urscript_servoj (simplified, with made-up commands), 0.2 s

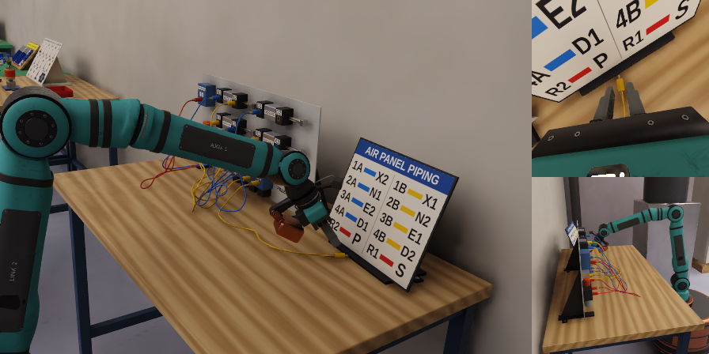R joints -1 6 102 -15 38 -154, 830 -28 55, 55 -16 -82, -27 -96 0, 23. Base. Camera 193 -1059 617, 38 87 -32, 92 -38 5
servoj([-0.0111, 0.1105, 1.7887, -0.2676, 0.6694, -2.6929])
rq_move(203)
set_base([0.000, 0.000, 0.0000])

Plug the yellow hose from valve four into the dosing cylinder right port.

servoj([-0.0122, 0.1344, 1.8125, -0.3113, 0.6049, -2.6358])
set_base([0.000, 0.000, 0.0001])
